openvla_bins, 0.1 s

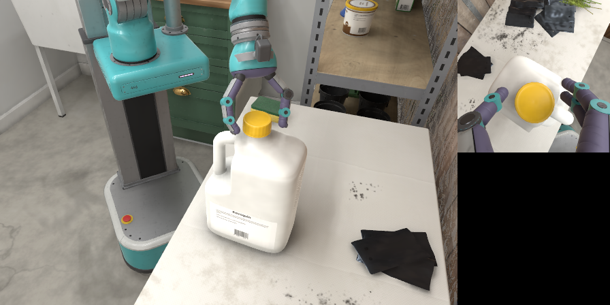R 49 -47 568, 11 98 14, -98 13 -15, 65, tips 0 -39 122, 10 40 123, -10 40 123. Camera 606, 0 -75 -66

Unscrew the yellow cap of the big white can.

127 127 130 129 130 129 151 128 127 128 128 128 128 128 128 128
